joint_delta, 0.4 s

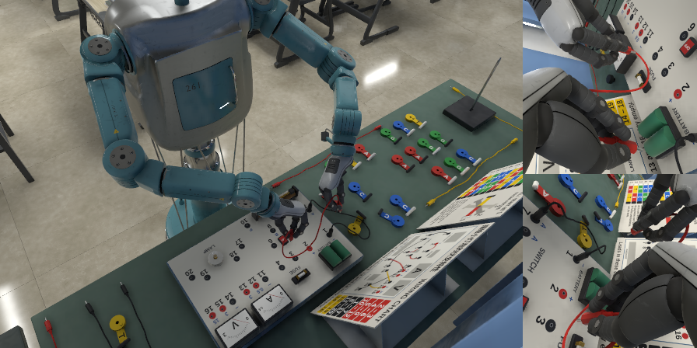R joints 74 20 -80 70 78 -45 -34, 590 -32 159, 26 -5 -96, 26 97 2, 3, tips 16 35 125, 25 52 126, 6 54 125. L joints 64 31 -62 83 63 -53 -40, 605 115 192, 43 11 -89, -26 97 0, 3, tips 15 -35 124, 25 -50 125, 7 -56 125. Torso joints 378. Base. Camera 958 -411 1026, -51 38 -77, 59 81 1

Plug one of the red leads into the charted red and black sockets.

R453404530299571526338497t503513496i497493497m500495497 L501494501479506509483497t501489496i498506498m500504498 B500500500
